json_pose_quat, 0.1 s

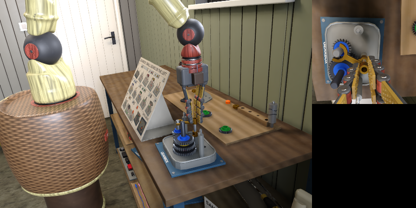R 548 -151 140, 0 0 -100, 96 28 0, 15. Base. Camera 428 -911 494, -1 93 -36, 99 -3 -10
{"arm": {"position": [0.548, -0.151, 0.140], "rotation": [0.000, 0.600, 0.800, 0.001], "gripper": 0.015}, "base": [0.000, 0.000, 0.000]}

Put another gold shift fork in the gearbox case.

{"arm": {"position": [0.548, -0.151, 0.130], "gripper": 0.008}}
